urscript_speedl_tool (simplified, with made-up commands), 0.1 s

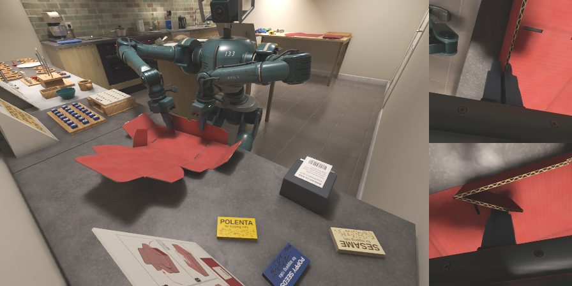R -207 425 745, 20 98 -6, 85 -20 -49, 0. L -58 419 713, -12 99 1, -49 -5 -87, 3. Base. Camera 480, -1 58 82, 100 1 0

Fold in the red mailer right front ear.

right: speedl(in_tool([0.055, 0.036, 0.012, 0.00, 0.00, 0.00]), a=5)
right: rq_move(255)
left: speedl(in_tool([0.000, 0.000, 0.000, 0.00, 0.00, 0.00]), a=5)
left: rq_move(252)
set_base([0.000, 0.000, 0.00])
